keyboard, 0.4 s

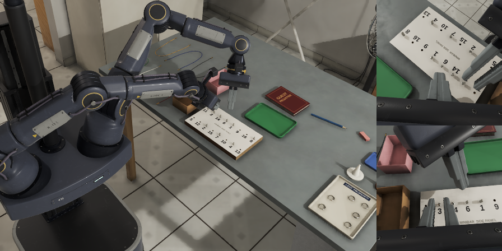R 133 899 1097, 47 75 46, 70 0 -71, 16. L 197 900 1095, -9 84 -54, -99 0 17, 0. Camera 1744, 3 68 74, 100 -4 0

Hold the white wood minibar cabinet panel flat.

R> f1 w1 L> a1
